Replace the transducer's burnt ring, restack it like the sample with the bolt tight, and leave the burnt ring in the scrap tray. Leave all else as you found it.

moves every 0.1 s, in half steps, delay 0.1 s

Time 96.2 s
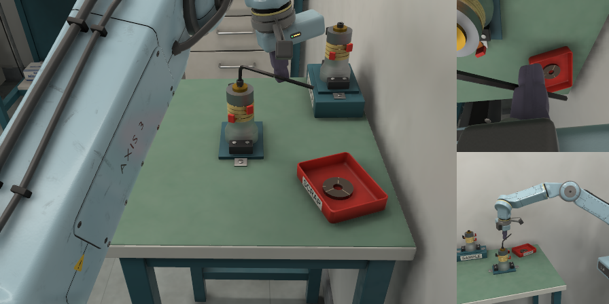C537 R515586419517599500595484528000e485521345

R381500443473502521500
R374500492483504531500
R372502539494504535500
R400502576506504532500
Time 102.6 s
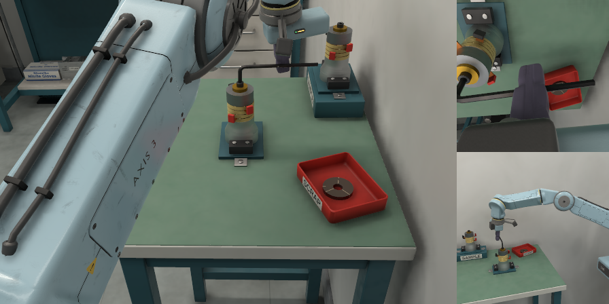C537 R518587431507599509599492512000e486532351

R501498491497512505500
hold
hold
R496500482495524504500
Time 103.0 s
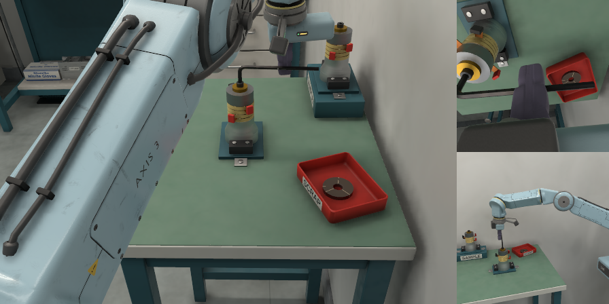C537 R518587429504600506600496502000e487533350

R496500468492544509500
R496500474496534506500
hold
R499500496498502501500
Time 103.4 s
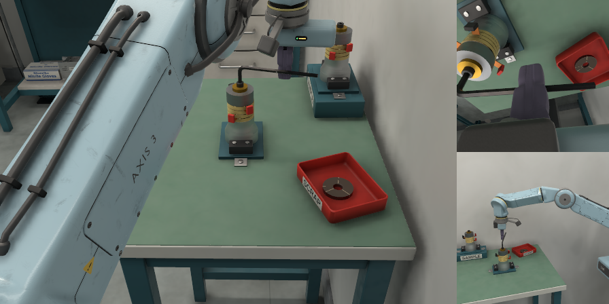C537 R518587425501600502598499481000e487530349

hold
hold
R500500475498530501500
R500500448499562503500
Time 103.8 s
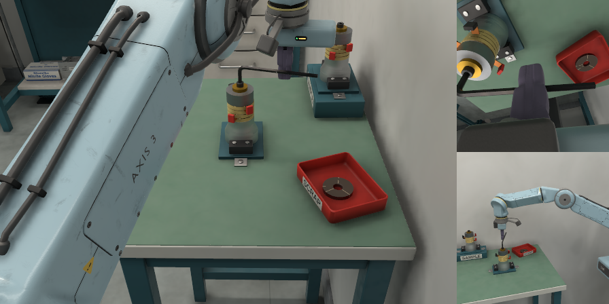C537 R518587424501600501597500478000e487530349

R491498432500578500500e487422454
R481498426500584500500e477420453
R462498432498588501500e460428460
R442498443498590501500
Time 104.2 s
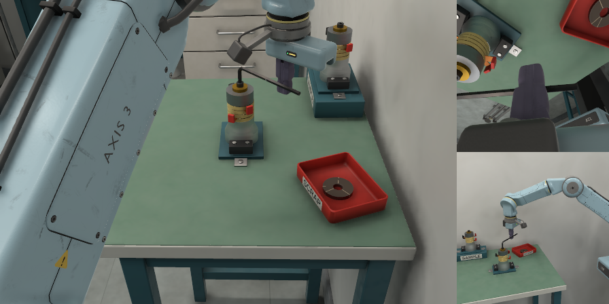C537 R515587411500600501569500427000e484515341

R427498456500590500500
R418498472500592500500
R413498484498590501500
R424498499498572501500
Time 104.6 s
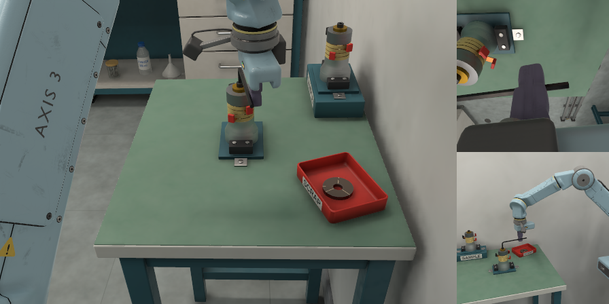C537 R501587403501600501507500400000e471504335

R440498504500552500500
R462500506501526502500
hold
R486500502501500502500
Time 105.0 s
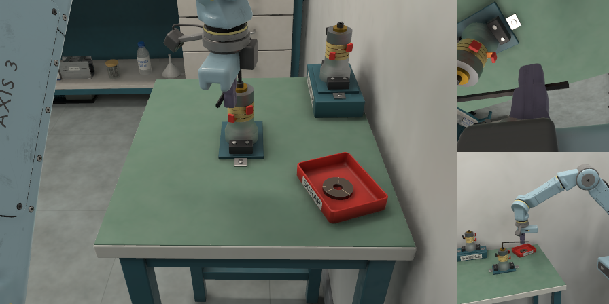C537 R493587403501600500476500403000e462502336

hold
hold
R477498507501510502500
R470498510501520502500
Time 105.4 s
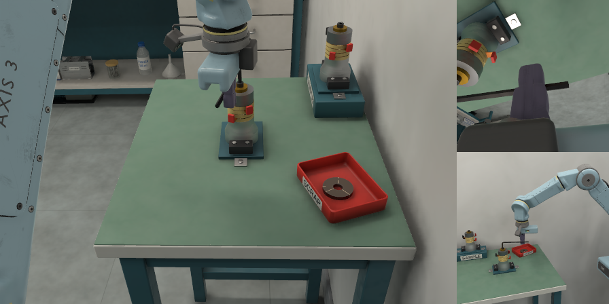C537 R493587403501600500474500403000e462502336

R471498509501514502500
R479500507501504502500
hold
hold
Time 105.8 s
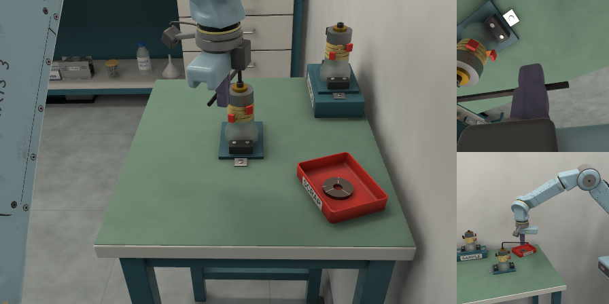C537 R491587403500600500466500406000e460502336

R478500509500510500500
R470500512500518500500
R473500513501512502500
hold
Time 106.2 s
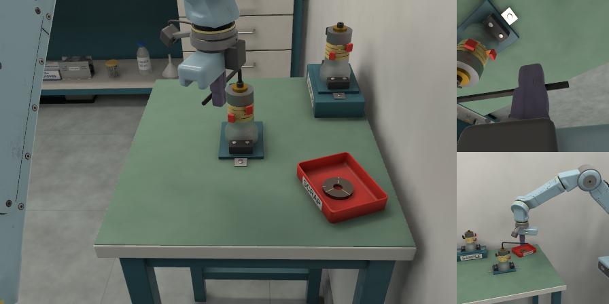C537 R488587404501600499458500409000e458503337

R487500506503500501500
hold
hold
R478500511501510502500
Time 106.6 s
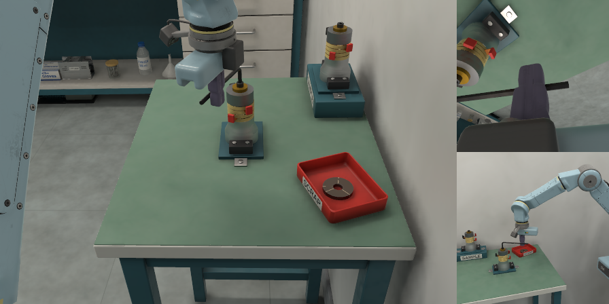C537 R488587404501600500457500410000e458503337

R471500515501520502500
R473500515500514500500
hold
hold
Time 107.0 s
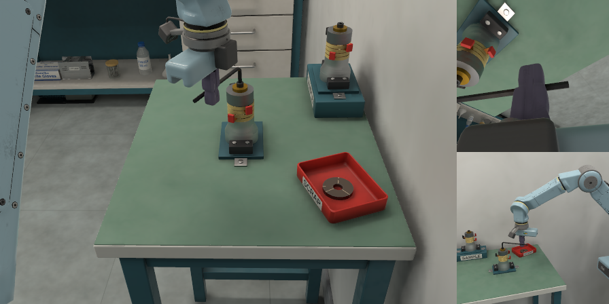C537 R486587405501600499448500415000e456503338

R480500515503508501500
R474500519503518501500
R476500516
R483500512501504502500
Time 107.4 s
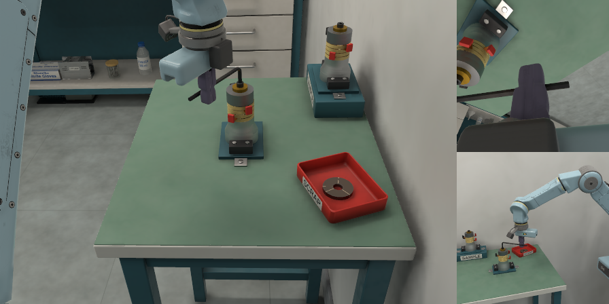C537 R484587406501600499441500419000e454504338

hold
hold
R481500514502508499500
R475500521502518499500
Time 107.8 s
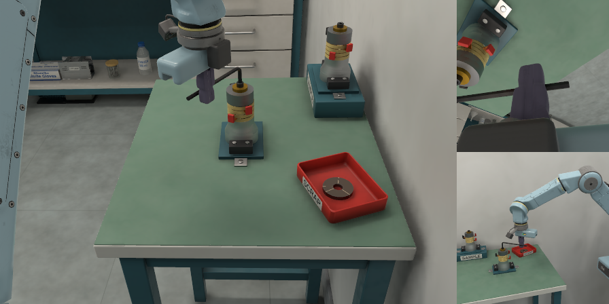C537 R484587406500600499439500420000e454504338

R477500520503512501500
hold
hold
R482500516500510500500
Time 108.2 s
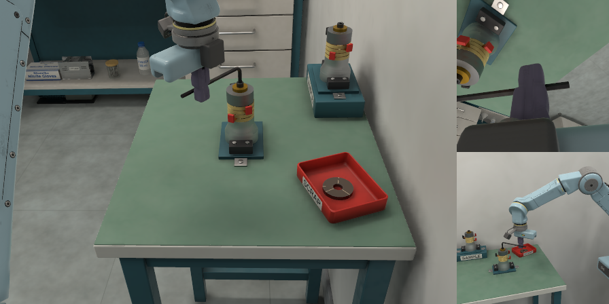C537 R482587408500600499433500425000e452505339

R478500522500520500500
R478500522503514501500
hold
R490500514503500501500
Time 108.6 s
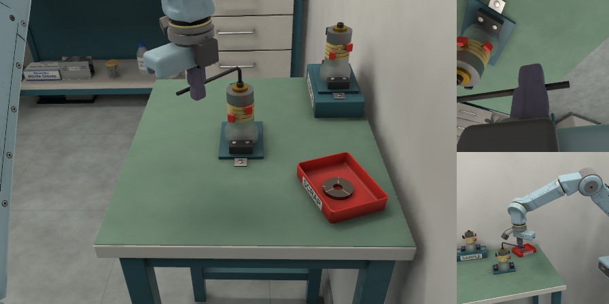C537 R480587409500600499426500432000e450506341

hold
R488500514
R483500518503508501500
R478500524502514499500
R479500526503510501500
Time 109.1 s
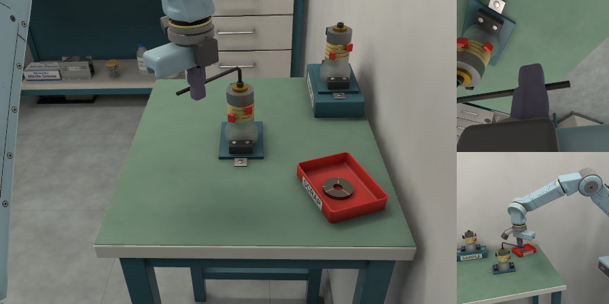C537 R480587409500600499424499435000e450507341

hold
hold
R492498507504498501516
R504492492
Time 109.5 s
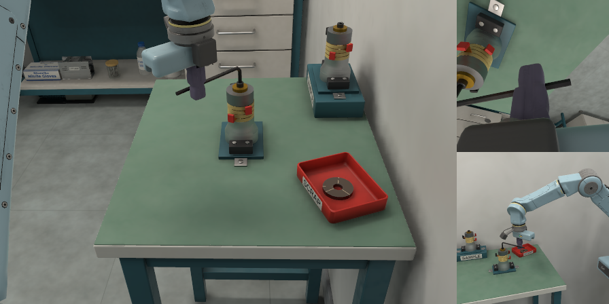C537 R480587409500600498421499439000e450507341

R503472491
R499454498501496502500
R503466510500476500500
R507486517500450500500
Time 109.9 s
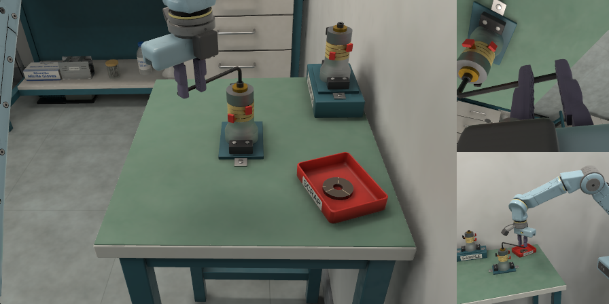C537 R481582408500600499422500437022e450504338

R515500520500430500500
R519502526501418502500
R519502527501414502500
R519502527500410500500
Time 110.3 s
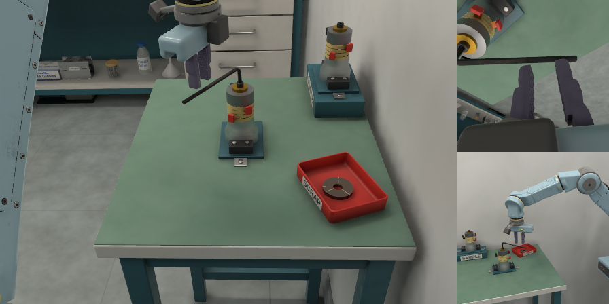C537 R483580412500600500460500408022e456506340

R519502526500410500500
R519500526500412500500
R517502526498412501500
R517502528500412500500
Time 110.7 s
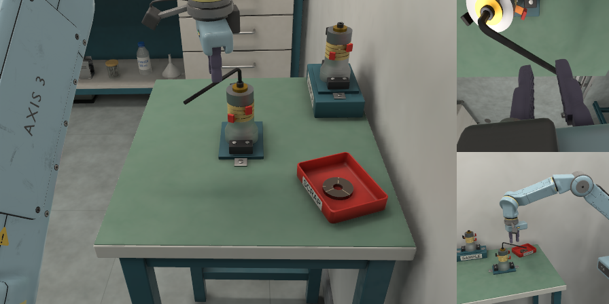C537 R488580418500600500525500403022e464510343

R516502524500424500500
R512502517500442500500
R505516509500468500500
R503526501500488500500
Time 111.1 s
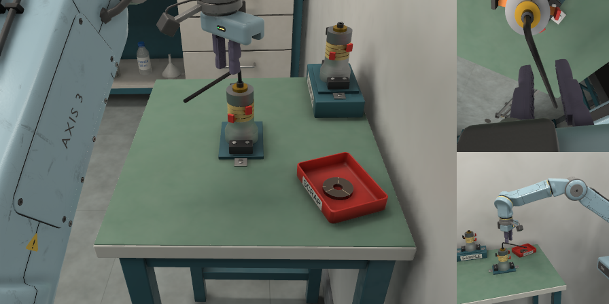C537 R491581423500600500573500432022e470516346

R505522496
R505510496500500500485
R503502497
R501500497
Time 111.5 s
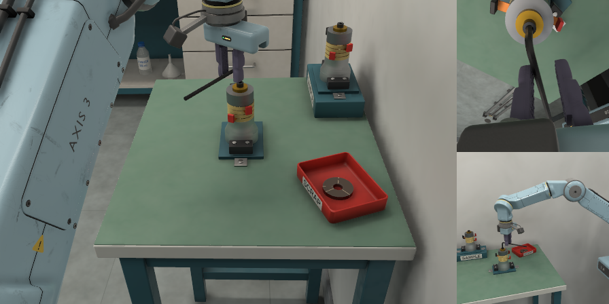C537 R492585423500600500577500436018e471517347

hold
R499500498500502500497
hold
hold
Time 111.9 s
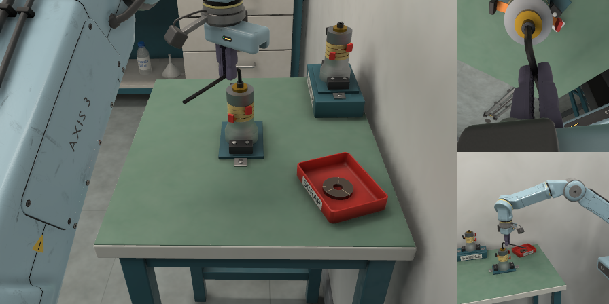C537 R492585423500600500576500435005e471517346

R502498499495500504500
R503494501492500507500
R501492502494500506500
R500490500
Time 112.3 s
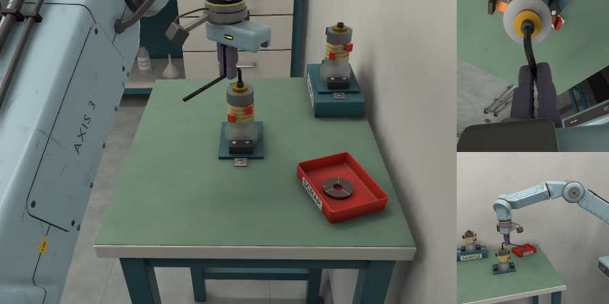C537 R492584423498600497576500435004e472519348

R500484500
R500478500
R500484500
hold
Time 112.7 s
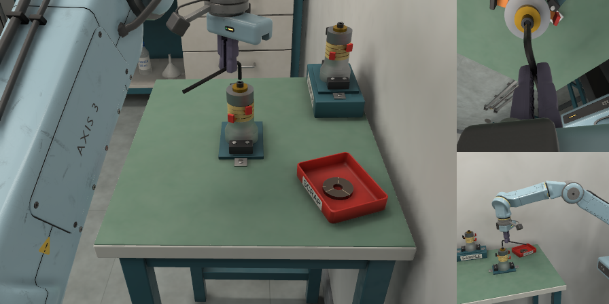C537 R492581423497600496576500435004e472519348

hold
hold
R497490490501508497500
R492482482501522497500
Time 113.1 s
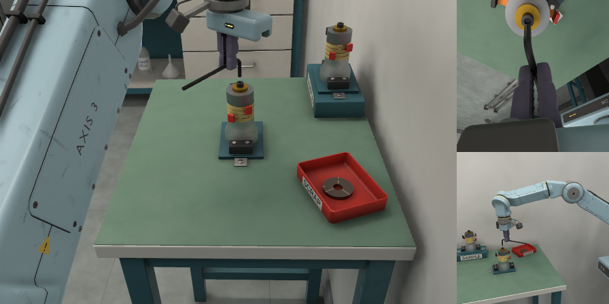C537 R492580423497600496576500435004e472519348

R488494470502546493500
R488520464503568489500
R484536457502580487500
R485542452502582487500
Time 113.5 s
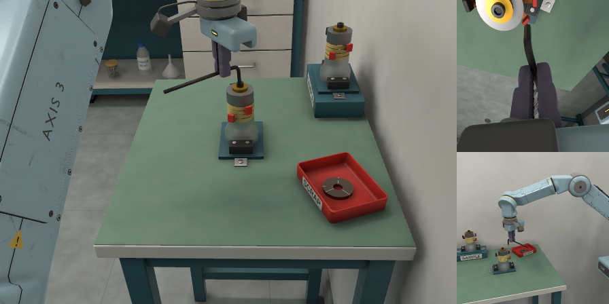C537 R490581416502600498545498411004e467511343

R485546452502584487500e459474484
R482546451505584488500e457482489
R484546450505582488500e449488493
R482546449502582487500e448496500
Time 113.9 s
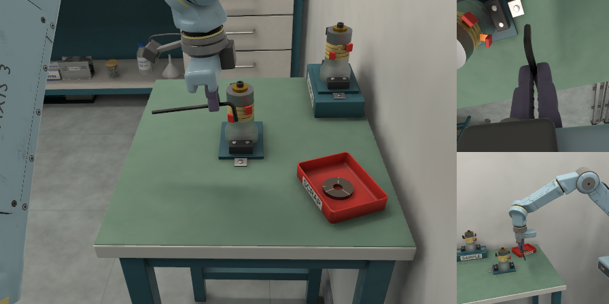C537 R486592405509600497484499401004e458505339

R482544451502582487500
R482546449502582487500
R482546449502582487500
R482546449505582488500
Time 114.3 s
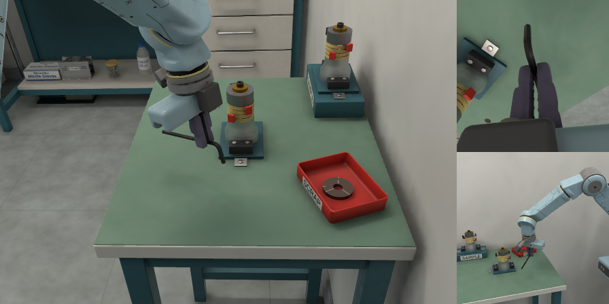C537 R483602394515598491430504429004e446505340

R482546451505580488500
R484546455503576489500
R488544468501554491500
R495540483501526496500
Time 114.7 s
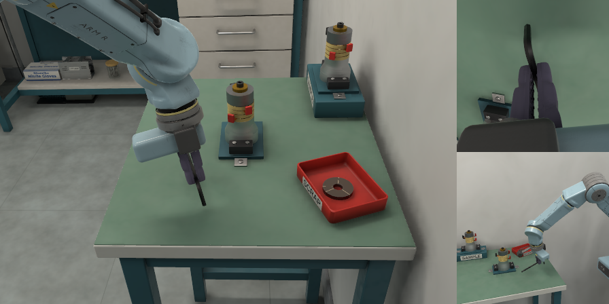C537 R479613384516597484403513478004e435510342

R499528492
R497516499500504500500
R491506499501508502500
R487504498502514506500
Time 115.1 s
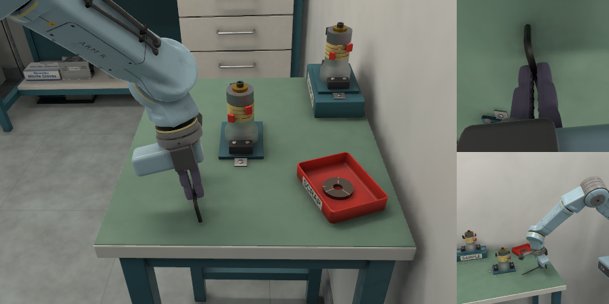C537 R478618383516597483402514487004e432514345

R485506499504518507500
R487508498506518506500
R487512498508516506500
R487516498511514507500
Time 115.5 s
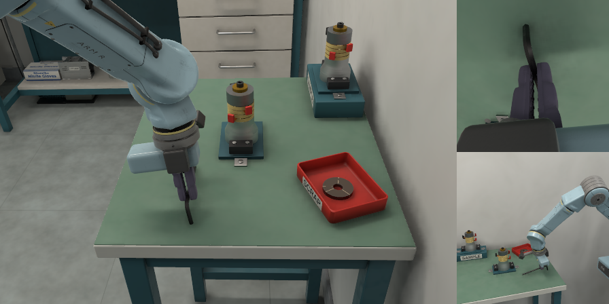C537 R476618382510598485400510500004e433513344

R487522498513510508500
R491526497513508508500
R497528497513506508500
R500520500515504508512
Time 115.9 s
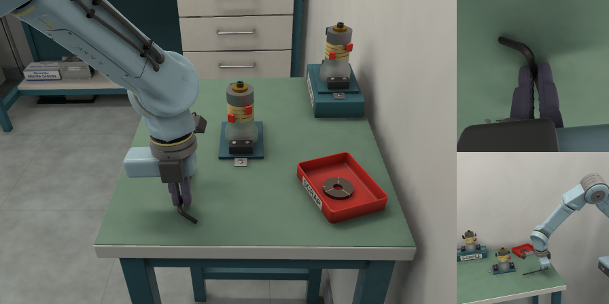C537 R473622382503600494400504508005e435511343

R502508499510502505500
R504506499
hold
hold
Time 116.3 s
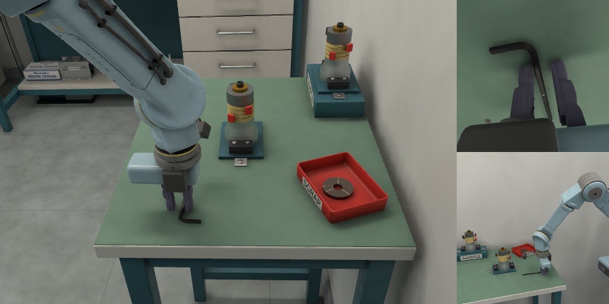C537 R474623382500600499400500510018e440510343

hold
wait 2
R500478500
R501456497500500500540
R496436487500500500540
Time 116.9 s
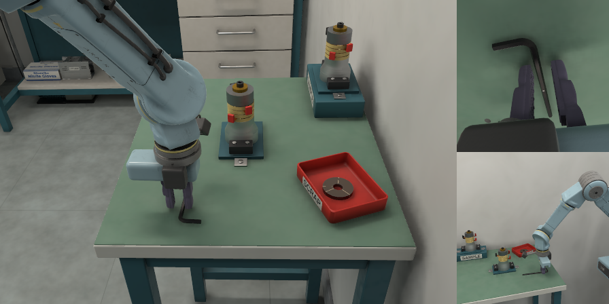C537 R474620382500600499400500510018e440509342

R492426475500500500540e493446446
R488420468500500500540
R490424468
R490438474500500500500
